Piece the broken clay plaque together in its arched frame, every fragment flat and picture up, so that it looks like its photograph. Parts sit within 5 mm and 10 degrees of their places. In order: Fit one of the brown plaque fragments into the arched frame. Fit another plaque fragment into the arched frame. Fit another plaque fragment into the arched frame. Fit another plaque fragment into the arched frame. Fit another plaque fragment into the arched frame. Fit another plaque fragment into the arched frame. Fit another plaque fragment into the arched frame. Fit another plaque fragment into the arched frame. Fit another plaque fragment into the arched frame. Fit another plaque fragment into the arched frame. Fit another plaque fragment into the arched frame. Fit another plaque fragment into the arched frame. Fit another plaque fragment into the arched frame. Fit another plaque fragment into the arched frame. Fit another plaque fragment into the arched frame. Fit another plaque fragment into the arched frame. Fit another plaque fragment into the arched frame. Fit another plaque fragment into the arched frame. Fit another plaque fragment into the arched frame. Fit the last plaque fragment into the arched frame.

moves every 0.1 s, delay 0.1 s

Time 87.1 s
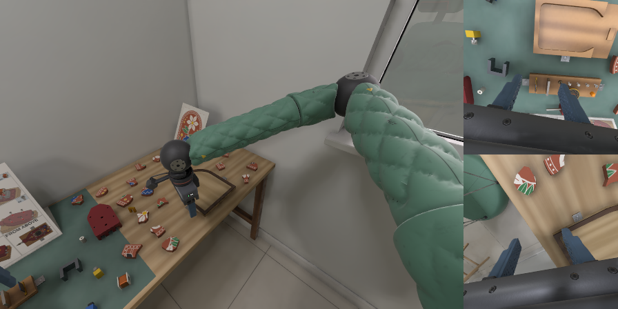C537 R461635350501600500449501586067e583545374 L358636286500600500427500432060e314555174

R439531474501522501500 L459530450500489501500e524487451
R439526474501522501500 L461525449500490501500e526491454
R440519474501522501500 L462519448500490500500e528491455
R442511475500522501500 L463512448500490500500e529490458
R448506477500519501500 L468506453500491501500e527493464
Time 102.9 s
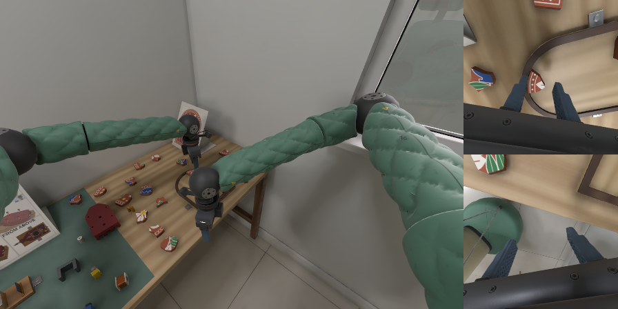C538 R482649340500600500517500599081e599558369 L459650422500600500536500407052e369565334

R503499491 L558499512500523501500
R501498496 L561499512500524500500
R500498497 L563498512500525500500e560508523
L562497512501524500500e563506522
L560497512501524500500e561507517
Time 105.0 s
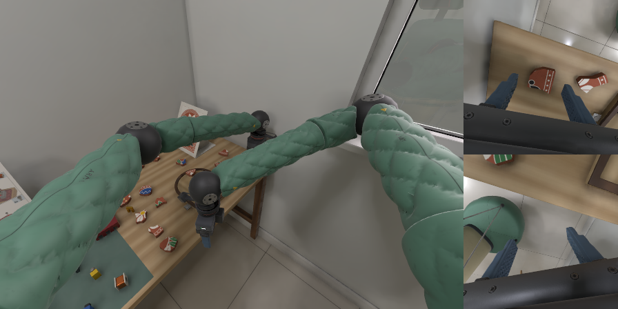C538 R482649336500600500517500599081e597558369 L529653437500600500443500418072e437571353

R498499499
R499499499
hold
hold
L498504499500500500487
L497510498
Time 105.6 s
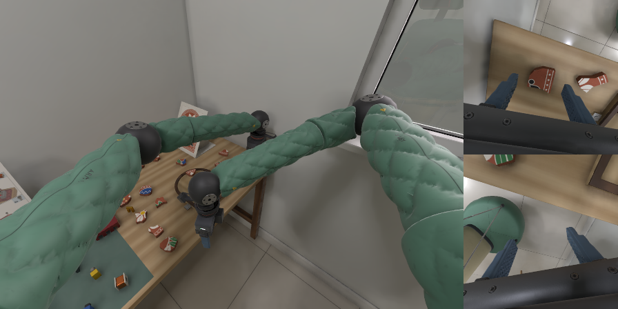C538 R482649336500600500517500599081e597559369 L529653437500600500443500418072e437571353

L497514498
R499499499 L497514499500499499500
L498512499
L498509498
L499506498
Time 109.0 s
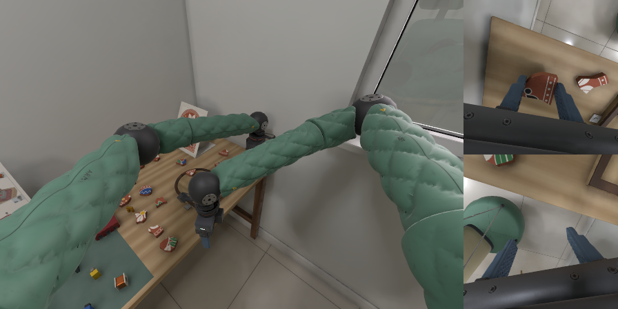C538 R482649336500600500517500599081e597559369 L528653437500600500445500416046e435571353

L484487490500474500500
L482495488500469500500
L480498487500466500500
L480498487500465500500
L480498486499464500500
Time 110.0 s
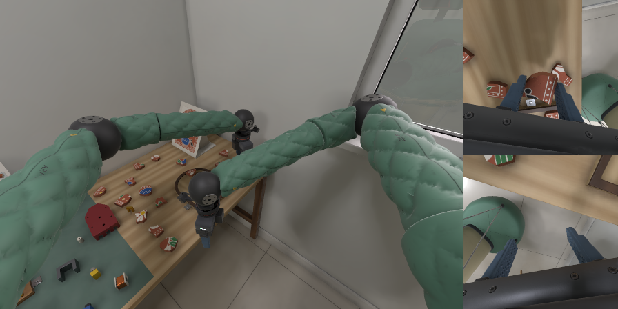C538 R482649336500600500517500599081e597559369 L510647425500600500551500414046e410566351

L480499486500464500500
L480499487500465500500
L480498486500464500500e483502495
Re500499500 L480498487500465500500e484501495
L480498487500465500500e485502495
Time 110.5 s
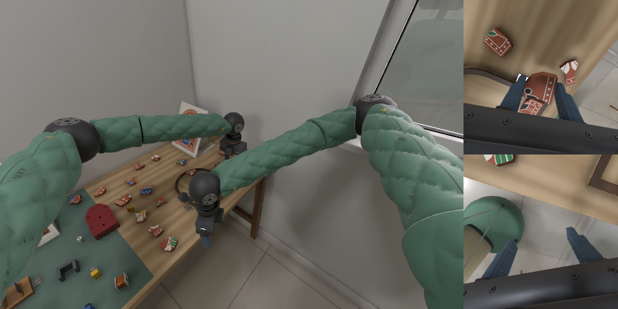C538 R482649336500600500517500599081e598559369 L500647419500600500593500463046e398565347

L480498486500464500500
L480498486500464500500
L481499486499465499500
L480499487499465499500
L480499487500465500500
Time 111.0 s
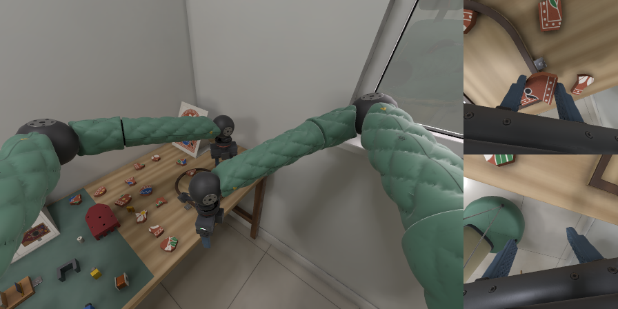C538 R483649336500600500517500599081e597558369 L490647412500600500597500526046e387565343

L481502488500468501500
L484507489500472500500
L489512492500480500500
L494515495500489500500
L498514497
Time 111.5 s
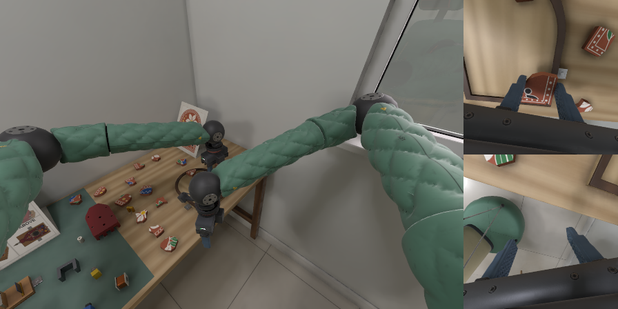C538 R483649336500600500517500599081e598558369 L482650407500600500570500571046e379567339

L499510498500499500500
L500504499
hold
hold
L499498499
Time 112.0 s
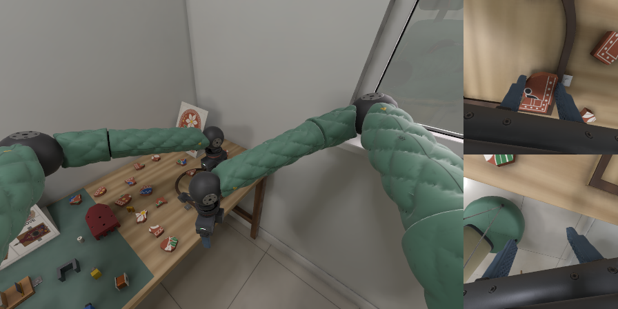C538 R483649336500600500517500599081e598558369 L482655407500600500568500574046e379570339

hold
hold
hold
L500499500
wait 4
L499500498
L499502498e503503501
L499504498
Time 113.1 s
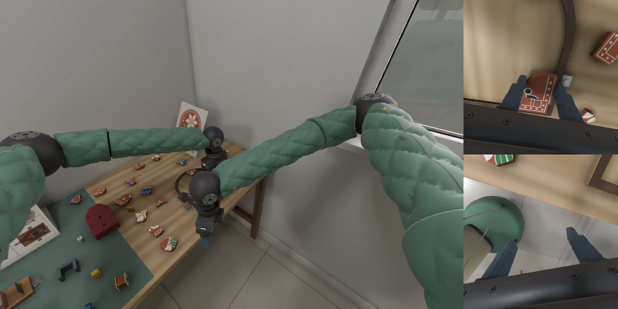C538 R483649336500600500517500599081e598558369 L481656407500600500568500574046e379570339

L500506499
L500508499
L502506499
L503502498
L503500498
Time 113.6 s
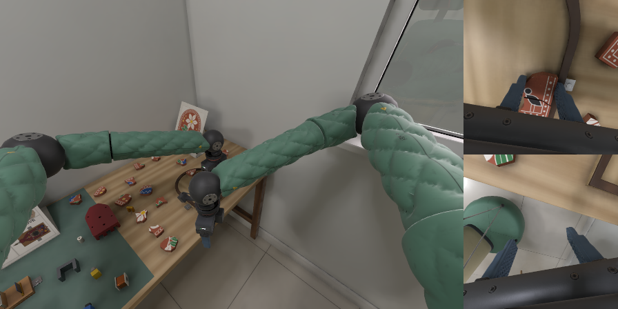C538 R483649336500600500517500599081e598558369 L482659407500600500568500574046e379571339

L501499498500500500510
L500498499500500500505
hold
hold
hold
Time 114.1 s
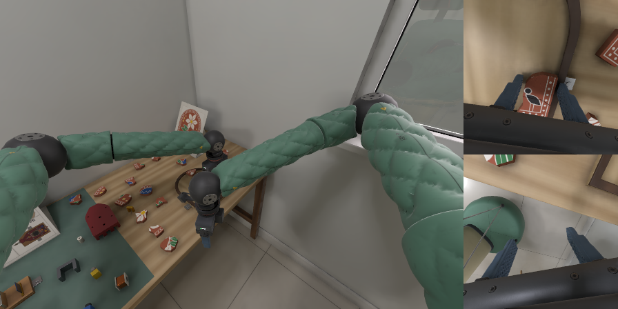C538 R483649336500600500517500599081e598558369 L482660407500600500568500574054e380572339

hold
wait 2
L500491499
L499483499
L495476498500502500500
L489475497500506500525
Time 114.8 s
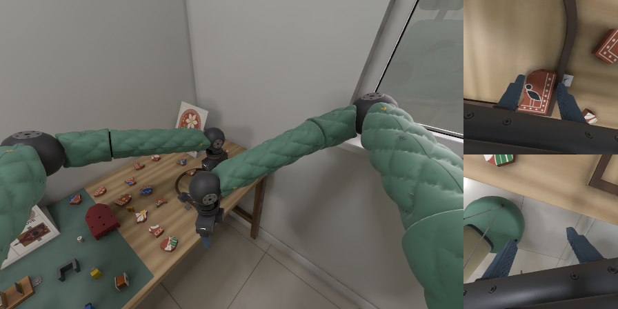C538 R483649336500600500517500599081e598558369 L482656406500600500568500574051e379570339

L475481495500514500500
L461491492500522500500
L448497490500528500500e463496478
L441498489500532500500e461495475
L438498488500535500500e460496472
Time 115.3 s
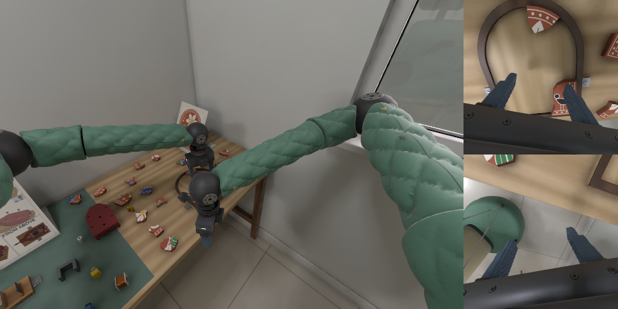C538 R483649336500600500517500599081e598558369 L464649403500600500589500545076e367565332

L439499488500535500500e462497471
L439499488500535500500
L439498488499535500500
R497499502 L440498489499535500500
R492499506 L438499489500535501500
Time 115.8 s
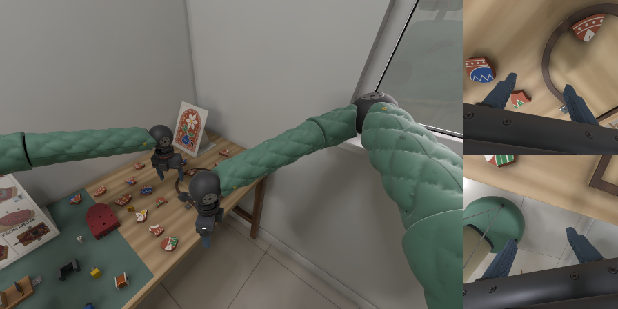C538 R483649337500600500517500599081e598557369 L432649398500600500599500483076e345561315

R481499514 L441499489500534501500e474497470
R469499524 L439498488500535500500e475495469
R458499532 L440498489500535500500
R452499537 L440500488500535500500
R450498540 L440499488500535500500
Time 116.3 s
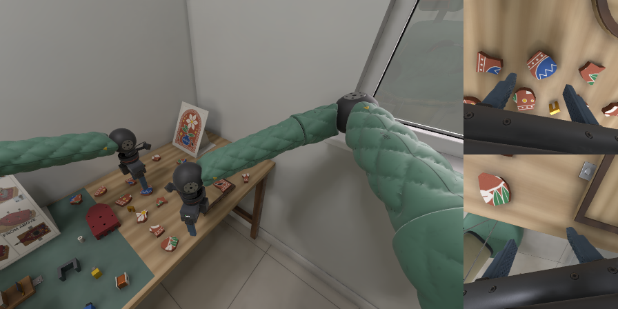C538 R468650349500600500517500599081e588558372 L400650392500600500570500428076e329559296

R449498540e454504506 L441498488500535501500
R449498540e451504505 L440497488500535501500
R449498540 L440497489500535500500e487499474
R449498540 L439498489500535500500e488496475
R448495541 L440495490501536501500
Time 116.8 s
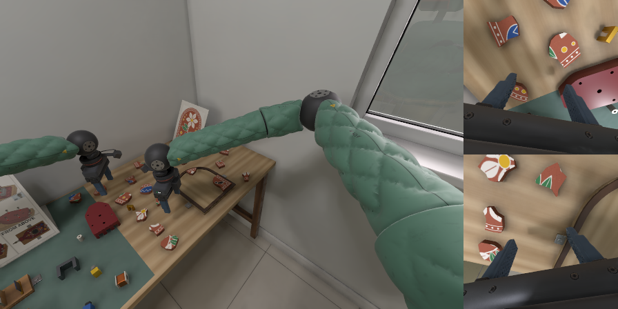C538 R441649369501600499517501599081e565559375 L369649387501600500514500401076e319559277

R449500540 L443501487500534501500
R449498541 L449499489500531500500
R452499538 L462503492500522500500
R457499534 L477506495500514501500
R468502526 L490506498500507501500
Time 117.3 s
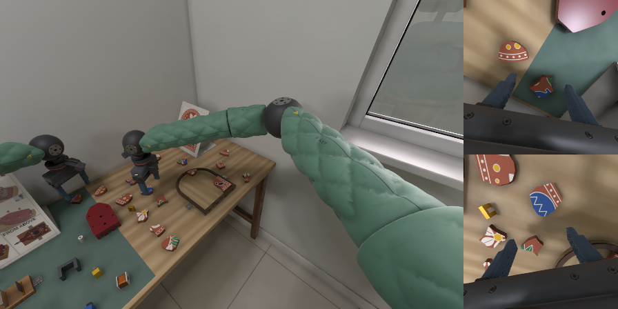C538 R415649390501600499517501599081e540562373 L343651382501600500463500407076e314558264

R480506516 L498504499
R492507507
R498505502 L502499499
R501503500
hold
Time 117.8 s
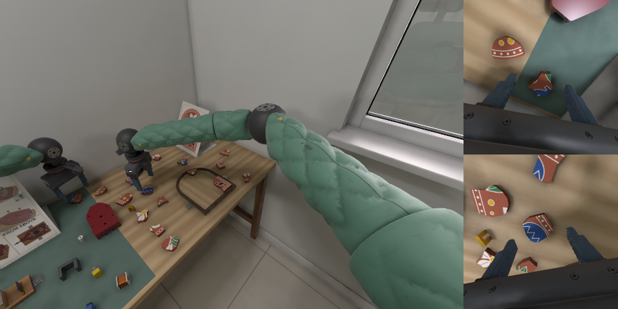C538 R407653397500600500517500599081e528566371 L342653382500600500460500408076e314559263

hold
R501498499
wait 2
R502498499
R504497500 L502497500
L503497500
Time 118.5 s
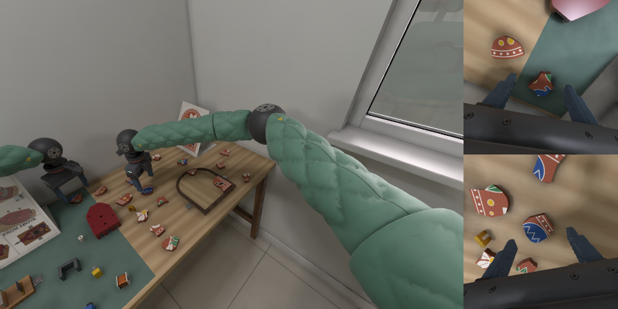C538 R408653397500600500517500599081e529566371 L342653382500600500460500408076e314559263

hold
hold
hold
R501505498500500500485 L499500499500499501487
R501511498 L496501500501498503500
R501514497500499500500 L493503500502496505500
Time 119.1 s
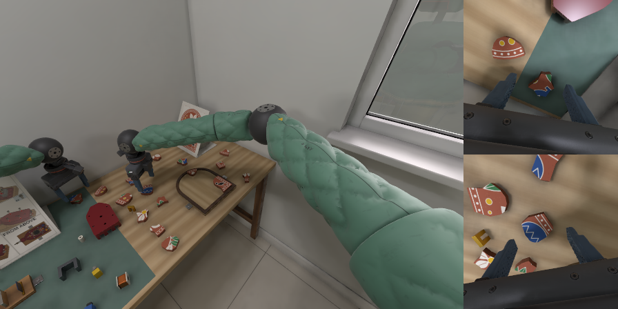C538 R408654397500600500517500599077e529566371 L342653382499600500461500408076e314559264

R501512497 L492505500503495506500e503502508
R502512497 L491508500503495507500e504502511
R502510498 L491508500502495506500
R501508499 L493509500501496505500
R501504500 L495509500501497503500
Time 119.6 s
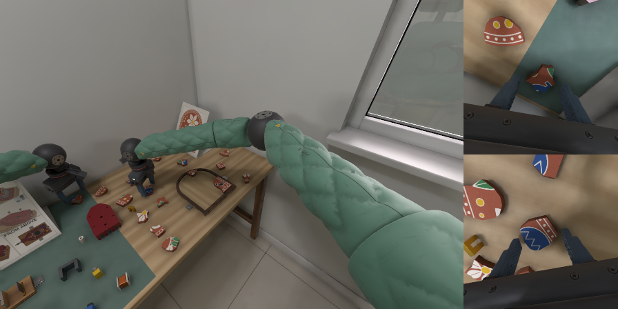C538 R408662396500600500516500599066e528571370 L337659383489599504468500405063e314560264

L498509500
L499506499
L500504499
R501498499 L500502499
hold
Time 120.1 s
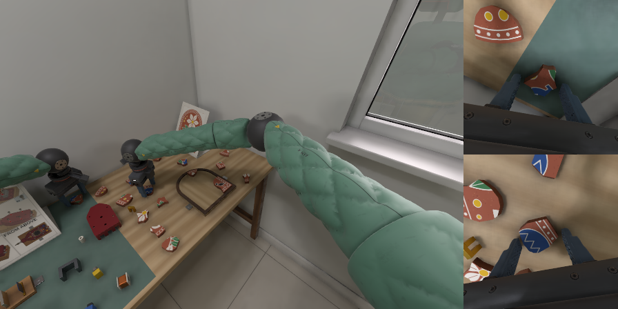C538 R408663396500600500516500599066e528572370 L335663383487599504470500405063e314561265

hold
R501498499500500500460 L501498499500500500460
R501498499500500500460 L501498499500500500460
R501498499500500500460 L501498499500500501460
R501498499500500500460 L501498499500500501460
R501498499500500500490 L502498499500500500490
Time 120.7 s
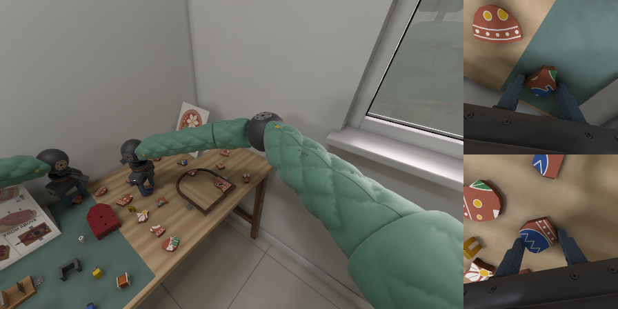C538 R408663396500600500516500599055e528572370 L335663383487599504470500405051e314561265

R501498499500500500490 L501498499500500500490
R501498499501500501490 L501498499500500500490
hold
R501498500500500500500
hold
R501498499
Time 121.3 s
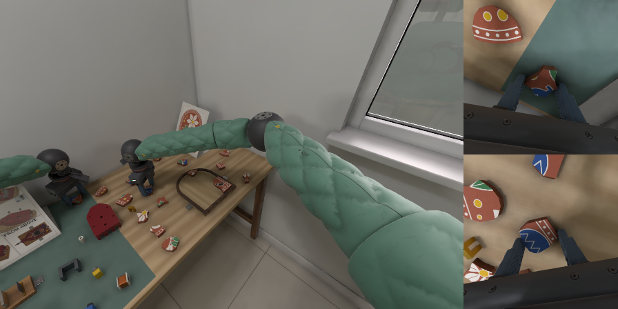C538 R408663396500600500516500599055e528572370 L335663383487599504470500405051e314561265

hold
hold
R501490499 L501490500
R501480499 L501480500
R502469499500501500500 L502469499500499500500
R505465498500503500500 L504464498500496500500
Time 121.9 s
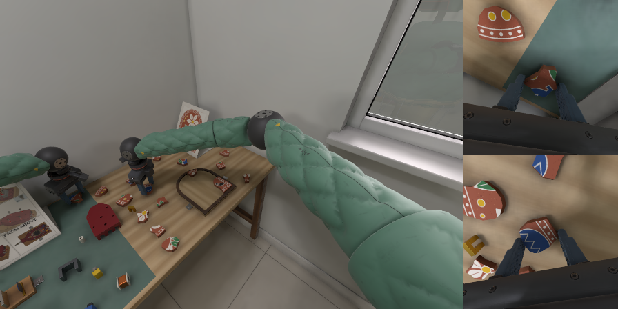C538 R408660396500600500516500599055e529570370 L336660383487599504470500405052e314560264

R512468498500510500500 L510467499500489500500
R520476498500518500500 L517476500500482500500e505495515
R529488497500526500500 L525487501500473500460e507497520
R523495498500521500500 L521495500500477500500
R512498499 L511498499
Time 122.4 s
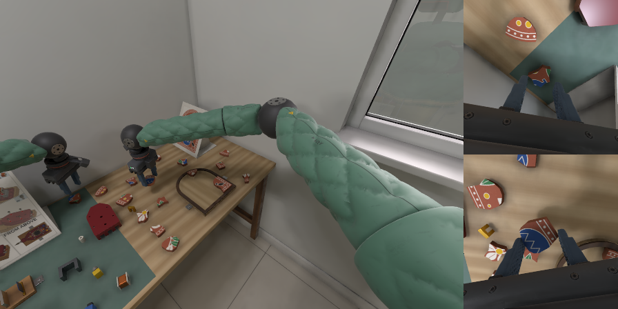C538 R415647395500600501539500592055e538562373 L342647383486599501495500400041e314556266

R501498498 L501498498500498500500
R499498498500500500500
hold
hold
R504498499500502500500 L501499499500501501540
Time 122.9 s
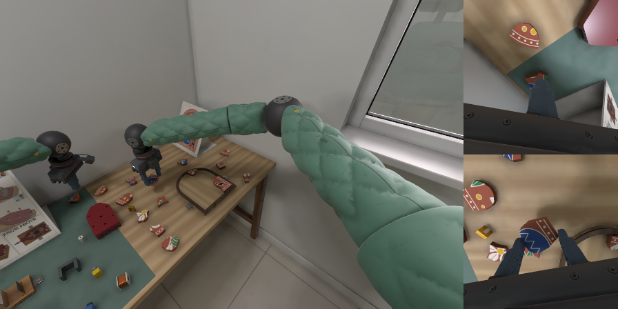C538 R418646395500600500547500588055e540561373 L344647383486599500505500400000e315556266

R508498498500506500500 L499500499500502501540
R516498498500515500500 L496502499500504501540
R525498497500523500500 L493503500500505502540
R533498496500530501500 L492505500500506502537
R539499496500535501500 L492505499500507502500
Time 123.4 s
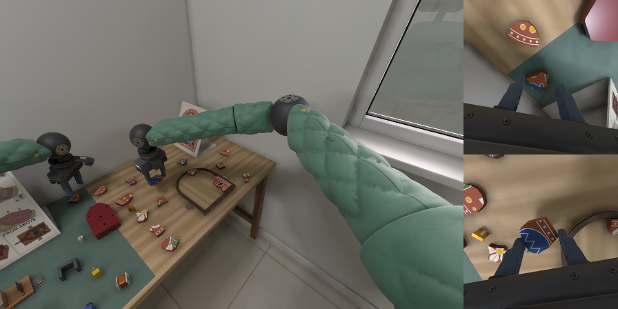C538 R424646394500600500564500577055e546561374 L342648383485599500500500400060e314556266

R541499496500537500500 L492506499500508503500
R541499495499538500500 L491506499501508503500
R540498495499538500500 L492506500501508502500
R540499495500537500500e529501499 L493504499500506502500
R541499496500538499500e530500498 L495503499500505502500
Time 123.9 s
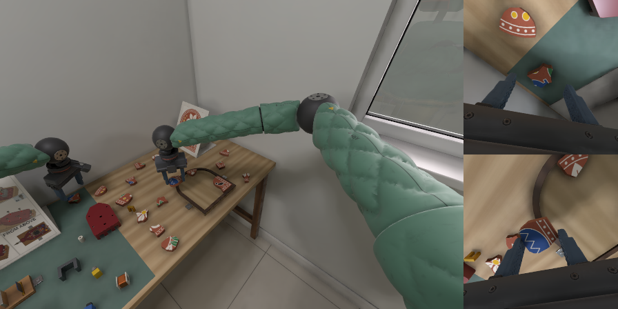C538 R443646392499600500597501523055e566560375 L337652383481598503486500401077e314557265

R541498496499538500500e531500497 L497501499
R540498496499537500500e531501496
R540498496500537500500e530505495
R540499495500537499500e531505494
R539500495500536500500e531505493
